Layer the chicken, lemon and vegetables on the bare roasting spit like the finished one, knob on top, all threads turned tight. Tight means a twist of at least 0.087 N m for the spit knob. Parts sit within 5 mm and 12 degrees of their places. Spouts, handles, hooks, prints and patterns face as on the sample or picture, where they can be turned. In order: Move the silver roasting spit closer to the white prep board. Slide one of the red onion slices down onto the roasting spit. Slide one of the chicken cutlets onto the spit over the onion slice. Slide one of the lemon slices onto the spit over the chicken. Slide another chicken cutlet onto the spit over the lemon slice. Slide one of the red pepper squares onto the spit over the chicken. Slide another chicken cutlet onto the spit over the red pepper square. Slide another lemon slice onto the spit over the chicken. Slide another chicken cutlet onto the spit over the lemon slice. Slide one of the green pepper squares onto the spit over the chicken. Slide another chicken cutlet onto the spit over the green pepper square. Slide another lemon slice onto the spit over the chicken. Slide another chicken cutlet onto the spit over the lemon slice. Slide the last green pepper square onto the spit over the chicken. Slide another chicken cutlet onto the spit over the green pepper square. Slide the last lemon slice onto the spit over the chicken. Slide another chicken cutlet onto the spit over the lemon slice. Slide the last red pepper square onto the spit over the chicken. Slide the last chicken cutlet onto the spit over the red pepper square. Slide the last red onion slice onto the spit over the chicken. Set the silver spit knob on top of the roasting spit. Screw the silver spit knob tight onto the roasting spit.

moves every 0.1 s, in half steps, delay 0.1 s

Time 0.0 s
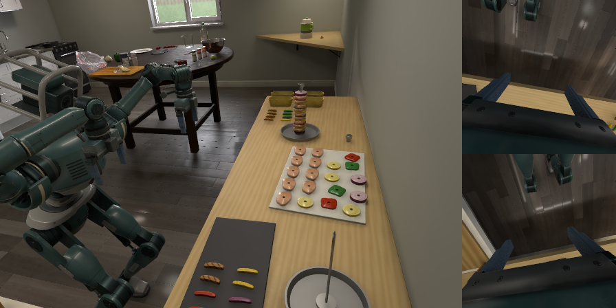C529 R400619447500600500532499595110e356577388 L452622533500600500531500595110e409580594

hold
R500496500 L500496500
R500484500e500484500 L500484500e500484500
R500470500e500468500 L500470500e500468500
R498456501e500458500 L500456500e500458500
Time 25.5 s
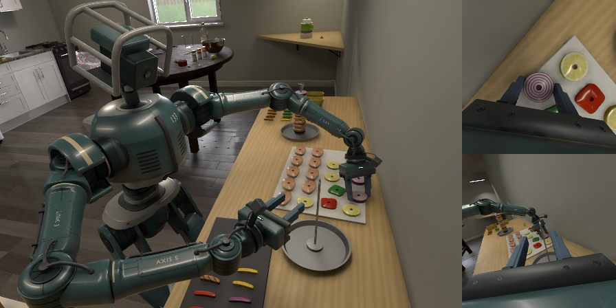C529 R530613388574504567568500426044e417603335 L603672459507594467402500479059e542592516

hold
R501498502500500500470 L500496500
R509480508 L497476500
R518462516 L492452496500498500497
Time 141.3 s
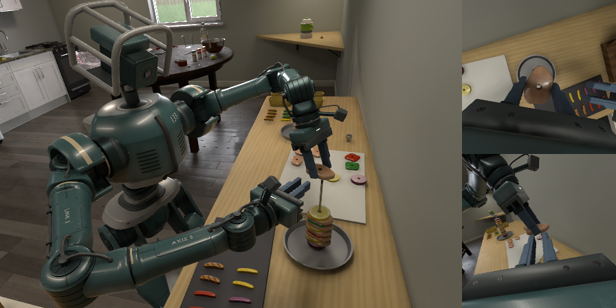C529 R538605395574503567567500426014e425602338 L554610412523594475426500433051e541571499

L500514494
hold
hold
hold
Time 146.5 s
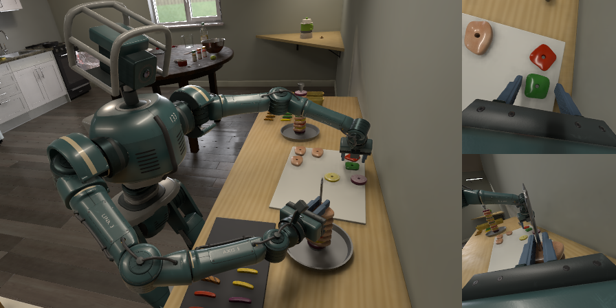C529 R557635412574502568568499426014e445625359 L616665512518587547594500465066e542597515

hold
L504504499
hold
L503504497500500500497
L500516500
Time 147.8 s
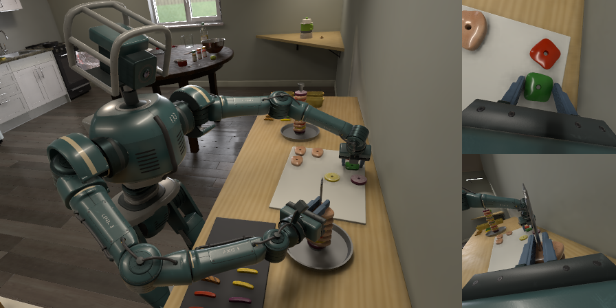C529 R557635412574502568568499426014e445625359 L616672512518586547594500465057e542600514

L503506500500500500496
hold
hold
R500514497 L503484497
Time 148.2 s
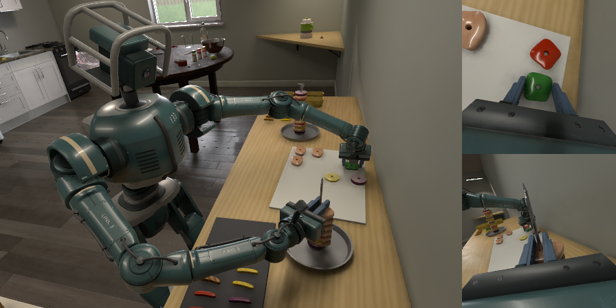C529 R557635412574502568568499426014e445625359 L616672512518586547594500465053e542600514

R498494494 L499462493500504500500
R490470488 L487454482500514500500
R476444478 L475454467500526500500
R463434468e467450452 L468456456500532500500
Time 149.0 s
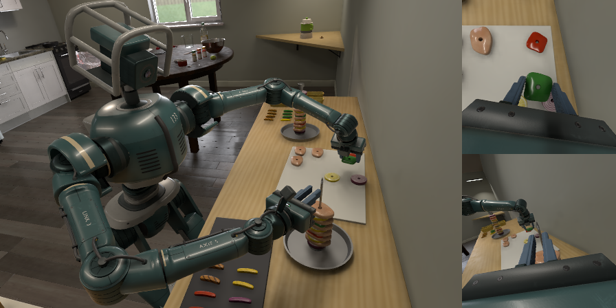C529 R544614401574504567567500426014e432608343 L606654497534586538574500433053e538590529

R460446465 L466462450500534500500
R473462473 L465464449498536501500
R483478486 L462464448500536500500
R493490495 L463464450500534500500e493482511
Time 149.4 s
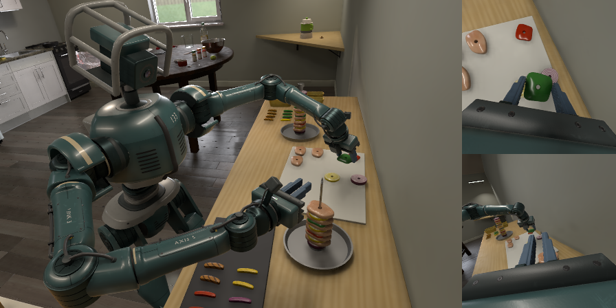C529 R538606395574504567567500426014e426603339 L599647487542586528557500418053e536588532

L463464447500534500500
L462466446501536502500
L462466446501536502500
L461466447498536501500
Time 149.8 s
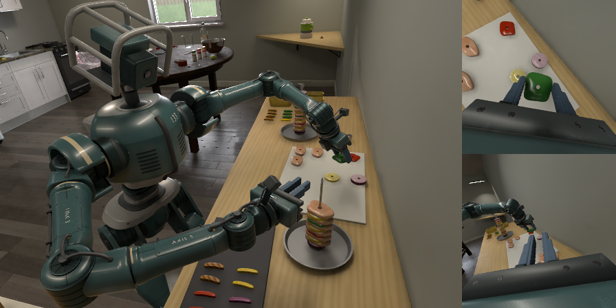C529 R538605395574503567567500426014e425602338 L590638474548586515530501404053e535584534

L459466445498536501500
L459466445500536500500
L459468445500536500500
L458468444500536500500
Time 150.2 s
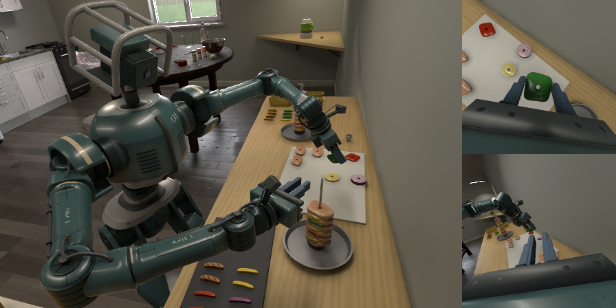C529 R538605395574503567567500426014e425602338 L582630462550586501503500400053e535583533

L458468444500534500500e504482486
L459468445500534500500e504482483
L458470447500536500500e503482485
L457470445498536501500
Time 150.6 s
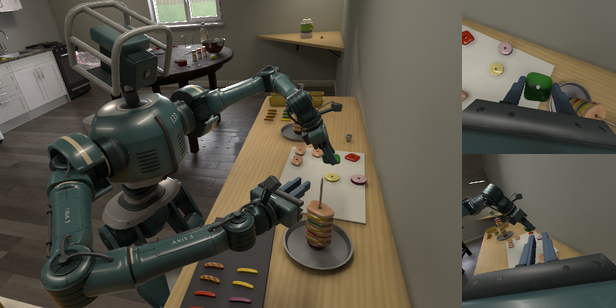C529 R538605395574503567567500426014e425602338 L574624451550586490479500402053e536580531

L458470444498536501500
L457470445500536500500
L455470444500536500500
L455470444500536500500
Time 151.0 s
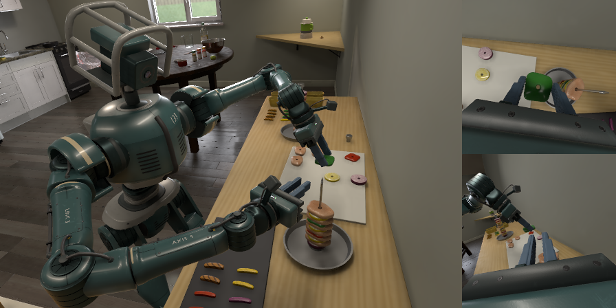C529 R538605395574503567567500426014e425602338 L563616437544586475450500413053e537576525

L457472445500534500500
L458474449500532500500
L461476454500530500500
L472484466500522500500e502486480
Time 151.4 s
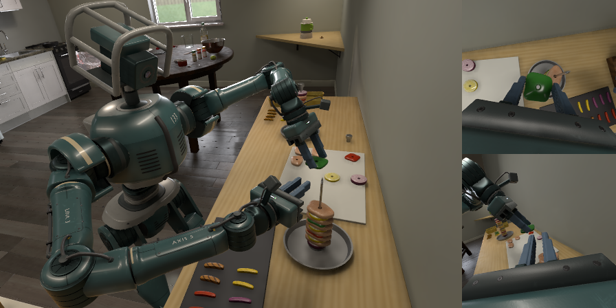C529 R538605395574503567567500426014e425602338 L554610426537586465431500428053e539573519

L482490479500514500500
L494496490
L497500497498502501500
hold
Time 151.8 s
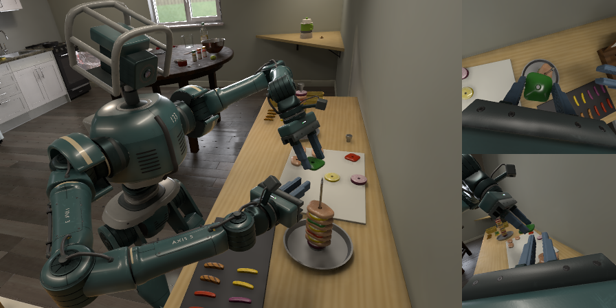C529 R538605395574503567567500426014e425602338 L552609423534586463426500433053e539572517

hold
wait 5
L498498501
L498496501
hold
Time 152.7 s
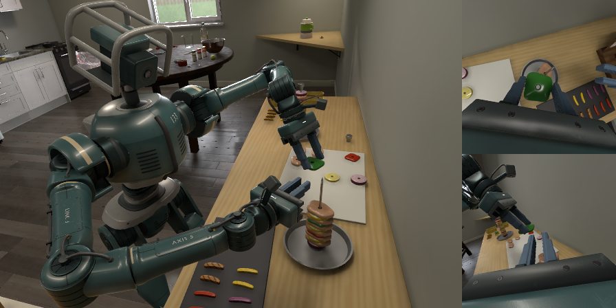C529 R538605395574503567567500426014e425602338 L551609423534586463426500433053e539572517

hold
hold
L503500482
L508502462
L510504447
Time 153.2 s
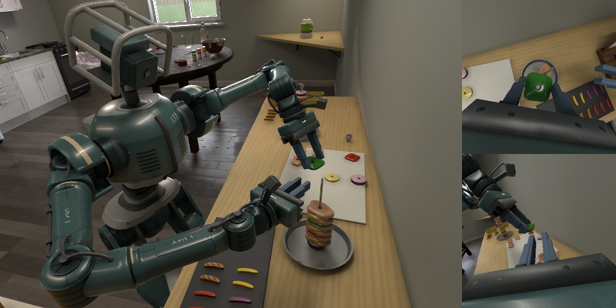C529 R538605395574503567567500426014e425602338 L552609422534586463426500432053e539571516

L512502446
L510504455
L506510469500500500500
L504514486
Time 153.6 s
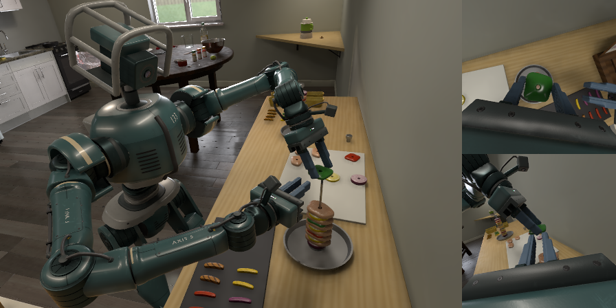C529 R538605395574503567567500426014e425602338 L554610410534587463426500432053e540571504

L502514496
hold
hold
hold
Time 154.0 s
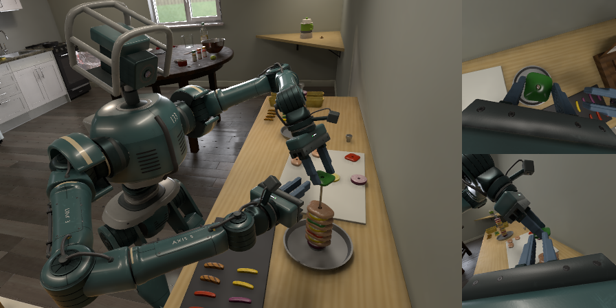C529 R538605395574503567567500426014e425602338 L555612409534587463426500433053e541572503

L500502500500500500511
hold
hold
L498498501
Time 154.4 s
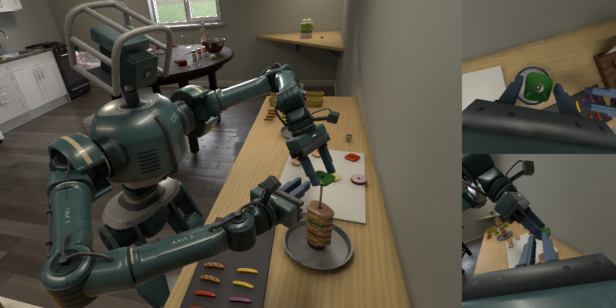C529 R538605395574503567567500426014e425602338 L555612409534586463426500432064e541572503

L500482503
L501464507
L502464524500504500500
R503500503 L503476547501510502500
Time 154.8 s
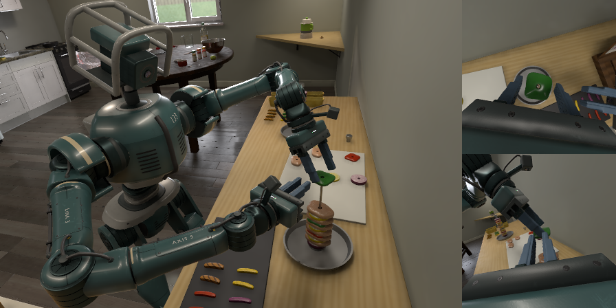C529 R538605395574503567567500426014e425602338 L555609410534587463426500432064e540570504

R517498517 L505496574503516503500e492508577
R535496533 L508516590504520502500
R555496550 L507536596504522502500
R566498560 L506548591503522503500
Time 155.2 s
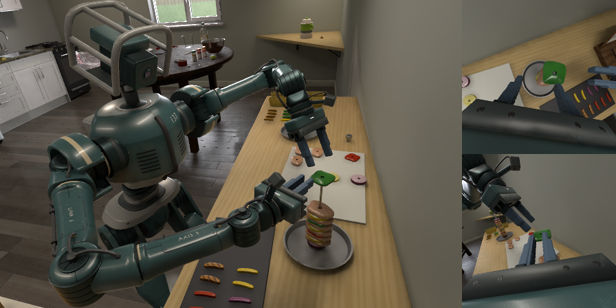C529 R541604398574503568568500426014e430602340 L555607424529587461419500441064e538572519

R564504558 L506552589503522503500
R554510549 L508552590504522502500
R534522531 L506552589504522502500
R517536514 L506552589504522502500
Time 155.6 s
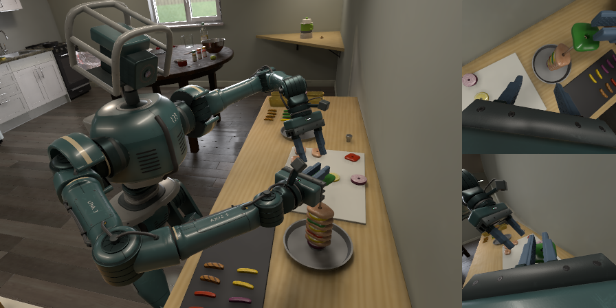C529 R556606411574503568568500426014e445604351 L557619447520589458410500457064e530585544

R505548503 L506552589504520502500
R500558500e499536508 L506552589504520502500
R502588499 L508554587506522500500
R502602499 L509556589506522500500
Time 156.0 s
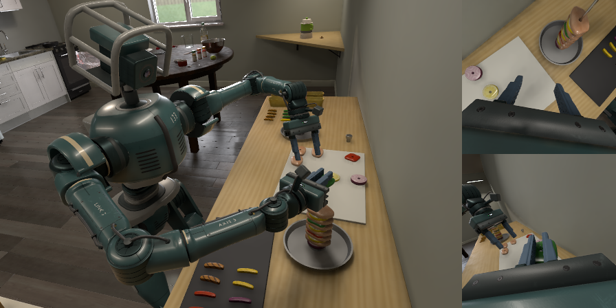C529 R557613412574503567568500426014e446609352 L558629464513590458405500470064e521590555

R500594497 L509554589504522502500
R500578497 L509554589504522502500
R500562497 L509552589506522500500e455516527
R502548499 L509552589506522500500e461514525
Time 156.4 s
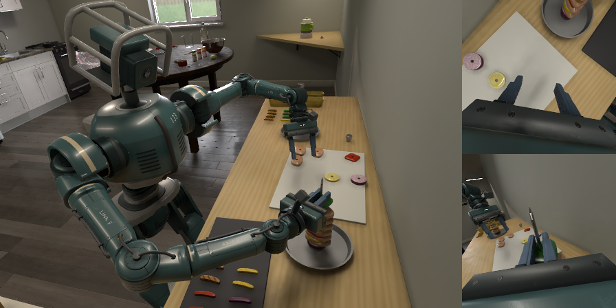C529 R557631412574503568568500426014e445622357 L559643486505591460401500488064e507595566

R502530499 L509552589504522499500e464512520
L508554590506522500500
R500520497 L509554589506522500500
L509554589504522499500
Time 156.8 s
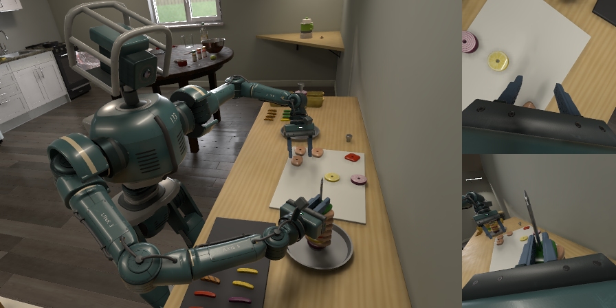C529 R557634413574502568568499426014e445623358 L560654506498593463400500505064e500596569

L508550584504520499500
L509544573504518499500
L508532553503514500500
L506520535502508499500e496508501
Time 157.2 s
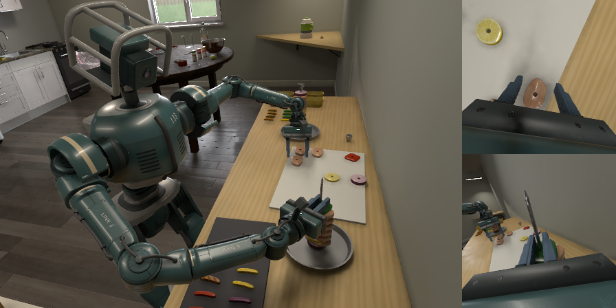C529 R557634413574502568568499426014e445623358 L561664524494594466402500519064e498596570

L503510516
hold
L502502499501500502500
hold
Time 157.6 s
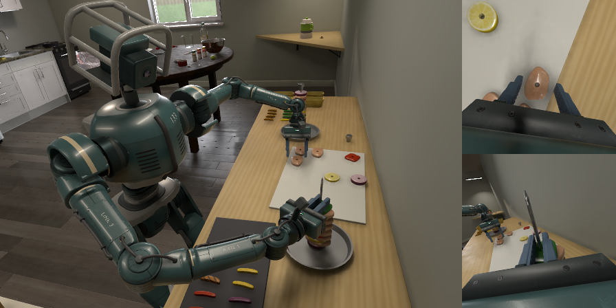C529 R557634413574502568568499426014e445623358 L561666527493594466402501521064e497597571

hold
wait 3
L504502499
hold
hold
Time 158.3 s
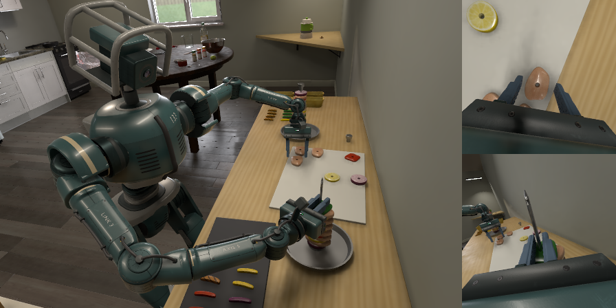C529 R557634413574502568568499426014e445623358 L562666527493594466402500521064e498597570

hold
L503516500500500500497
L504530499500500500496
L504532499
L503524500500500500497
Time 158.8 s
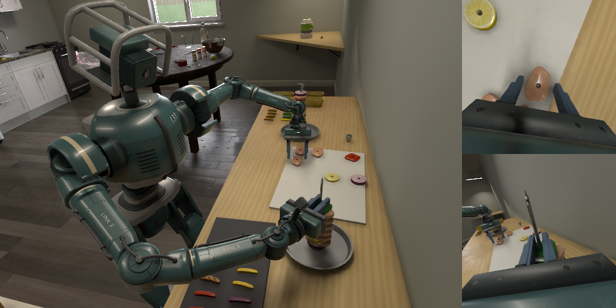C529 R557634413574502568568499426014e445623358 L562670527493594466402500521060e500597570

hold
L502504499500500500497
hold
L502502499500500500497
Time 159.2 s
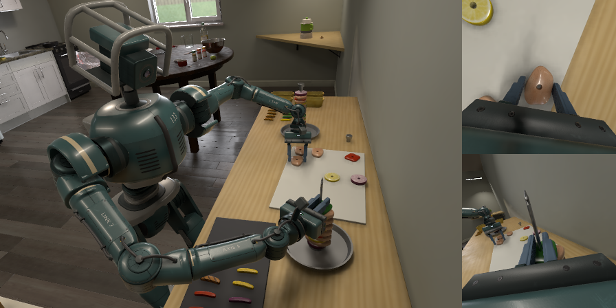C529 R557634413574502568568499426014e445623358 L562672527493594466402500521054e500597569

hold
L503502500500500500497
hold
R500516497
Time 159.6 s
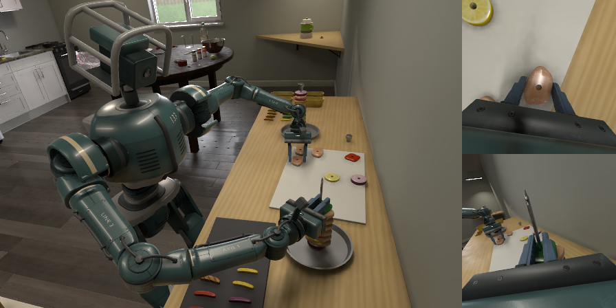C529 R557634413574502568568499426014e445623358 L562672527493594466402500521051e500597569

R499498496 L502500499500500500496
R492474491 L502498499500500500509
R476448478 L499480498
R459432464 L498458491
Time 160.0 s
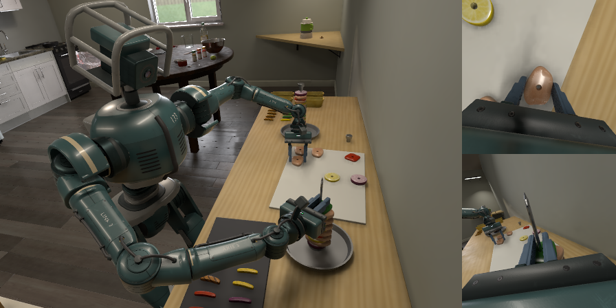C529 R556632412574504567568500426014e444621356 L563672527493594466402500521051e500597570

R447426453 L494446468500492500500
R445428450 L492446444501484502500
R445430450 L489444425501478502500
R450436456e449448462 L489442415500476500500e510504494
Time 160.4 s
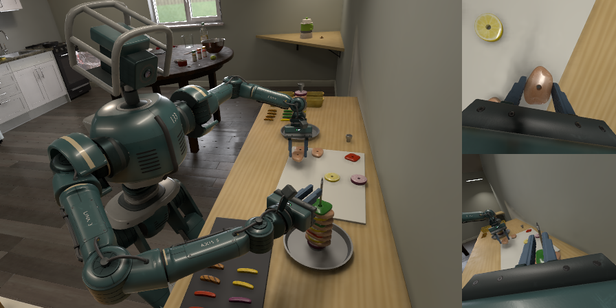C529 R545614401574504567567500426014e431608342 L561660518496594466401500513051e499596570

R463452468 L488442411500476500500
R479470481 L489442410498474501500
R491488492 L489446410498474501500
L488444408500474500500
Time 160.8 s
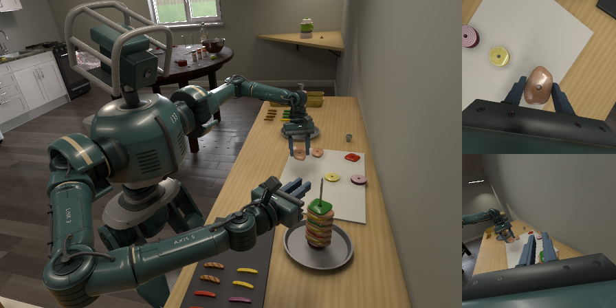C529 R538605395574504567567500426014e426602338 L559649501501594466400500497051e502596568

L487446409500474500500
R502500499 L488448408498474501500
L488448408498474501500
L487448407500474500500
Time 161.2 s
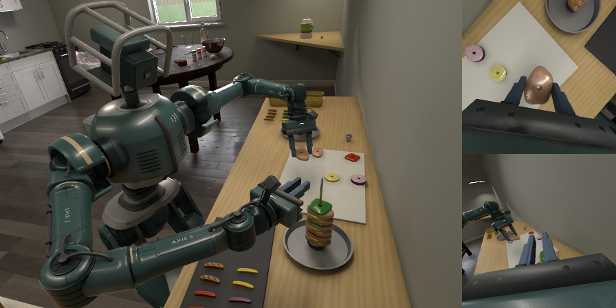C529 R538605395574503567567500426014e425602338 L557635478508594467403500475051e516592559

L487450407500474500500
L488450405499474498500e559464430
L488454408500476500500
L488452405500474500500
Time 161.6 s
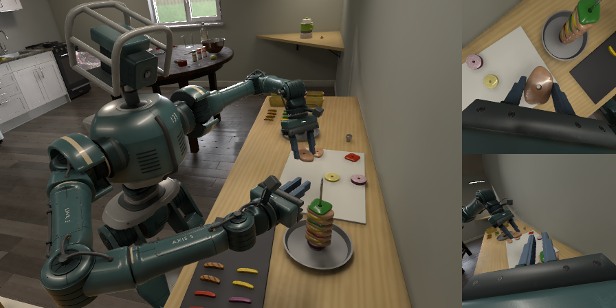C529 R538605395574503567567500426014e425602338 L554624457515594469410500457051e530584543

L488456405500474500500
L487456404499474498500
L488458411497476500500
L487462419498478501500e516460413
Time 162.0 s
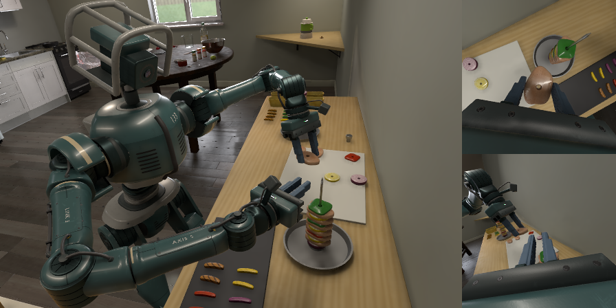C529 R538605395574503567567500426014e425602338 L552616439520594473418501442051e537578527

L492474441500484500500e507466434
L496484464499490498500
L497494484
L499498496
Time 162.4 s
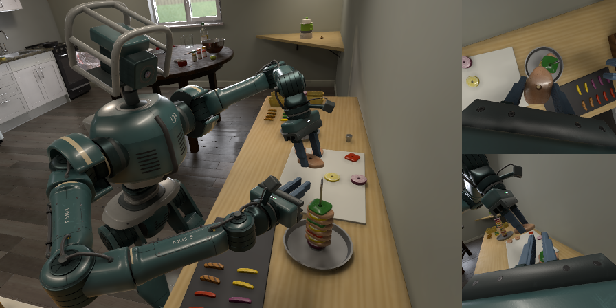C529 R538605395574503567567500426014e425602338 L551609426523594475426500433051e540571513

hold
hold
hold
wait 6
L503500482
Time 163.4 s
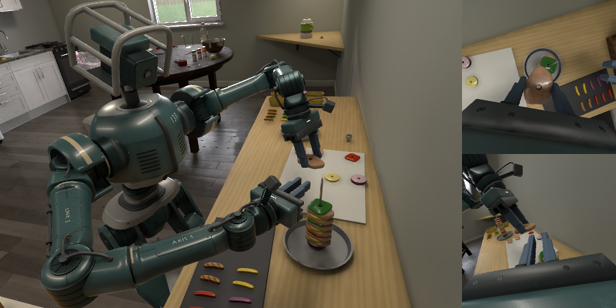C529 R538605395574503567567500426014e425602338 L550609425523594474426500432051e540571513

L509500461
L512502443
L514504439
L513506450500500500500
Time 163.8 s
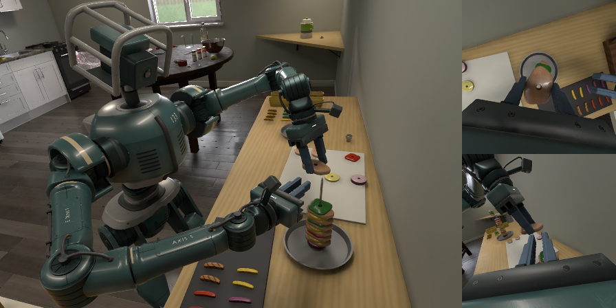C529 R538605395574503567567500426014e425602338 L553610416523594475426500432051e540571505

L507508465
L503512482
L502514496
L500510500
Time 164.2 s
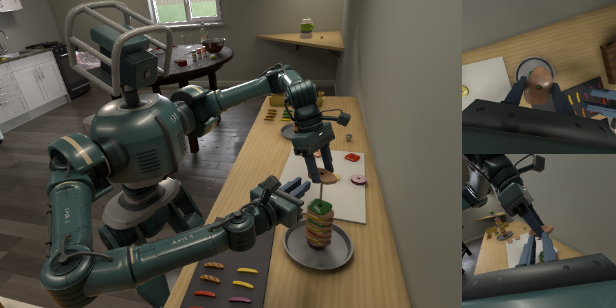C529 R538605395574503567567500426014e425602338 L554612409523594475426500432051e540571497

hold
L500500500
hold
L500500500500500500519
hold
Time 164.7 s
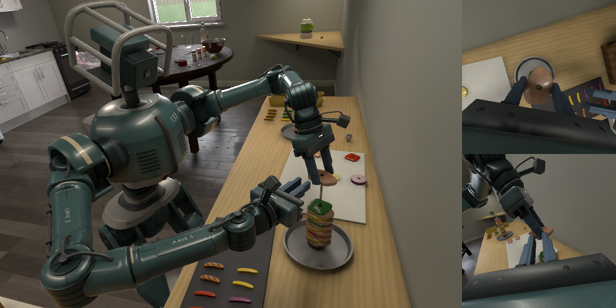C529 R538605395574503567567500426014e425602338 L554613409523594475426500432052e541572497

L500502500
hold
L500498500
L501480502
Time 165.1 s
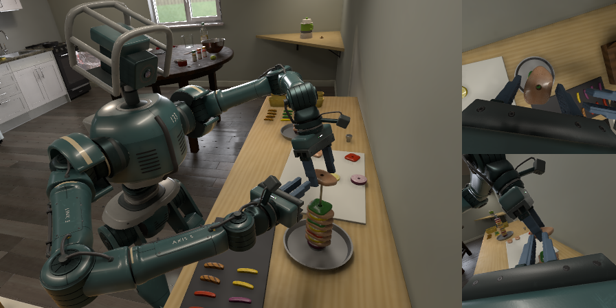C529 R538605395574503567567500426014e425602338 L554613409523594475426500432070e541572497

L501462507
L498464528499496498500
R503500503 L497476552499490498500
R517498517 L502490580499484498500
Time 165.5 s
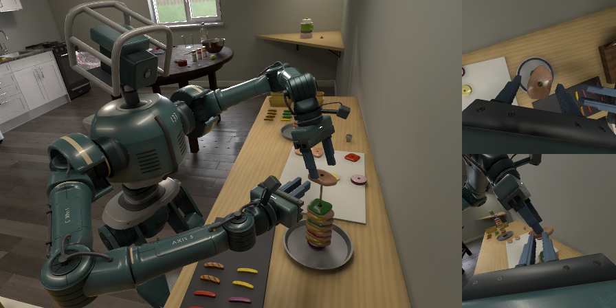C529 R538605395574503567567500426014e425602338 L554606414524594475428500431070e540569503

R535496533 L505502600497480497500
R555496550 L515518605497478497500e488518601
R566498560 L522532601497478497500e483524595
R564504558 L532546591497478497500
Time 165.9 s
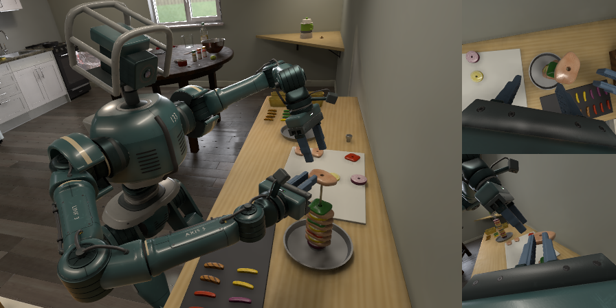C529 R545604401574503568568500426014e433602342 L555607432530593476437500422070e539572518

R555510550 L537558581497478497500
R537524532 L543568573497478497500
R517536514 L545570566499480496500
R505548503 L546572564499480496500
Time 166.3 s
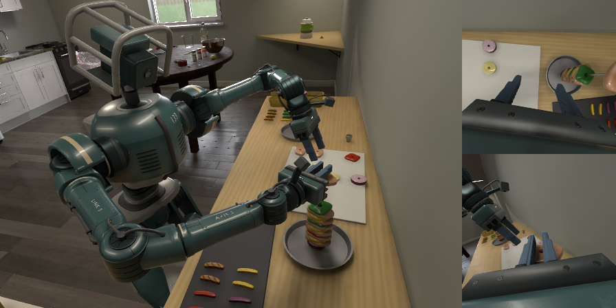C529 R557608412574504568568500426014e446605351 L564621452536591480453499412070e533582538

R501564502 L547574565499478496500
R501588502 L550574565499478496500
R500598500 L550574565499478496500
R500590500 L548572564499480496500
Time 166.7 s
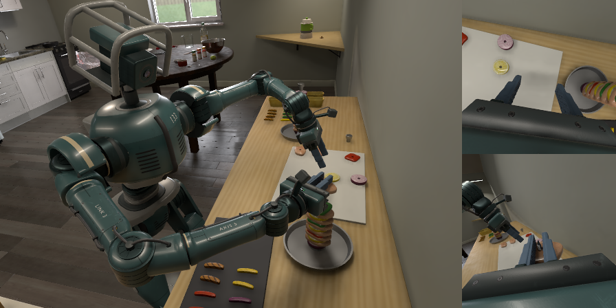C529 R557619412574502567567499426014e445615354 L574637467542589486468500405070e528589547

R500578500 L548574567499480496500
R501562502 L548572567499478496500
R501550502 L547572565499478496500
R500534500 L546568561499480496500
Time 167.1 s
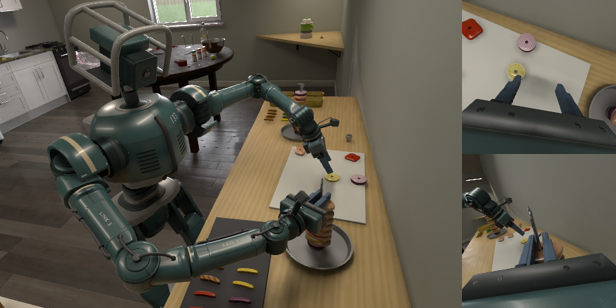C529 R557630412574502568568500426014e445622357 L584653481547588492483500401070e524592551

L542564556499482496500
L532548541500486497500
L519530523499492498500
L511514509
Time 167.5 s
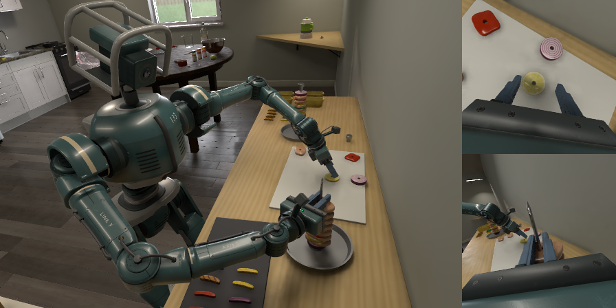C529 R557630412574502568568499426014e445622357 L591664492550587497494500400070e523594552

hold
hold
hold
hold
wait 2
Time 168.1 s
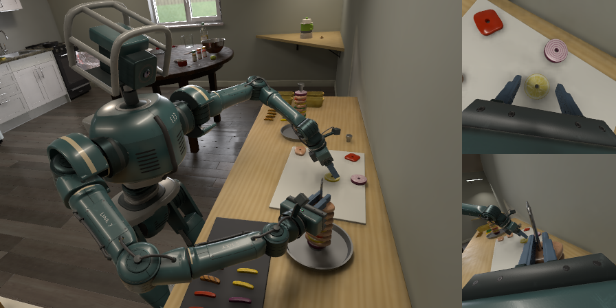C529 R557630412574502568568499426014e445622357 L592665493550586497495500400070e523594552

L504504499
hold
hold
hold
L503520500501500502497
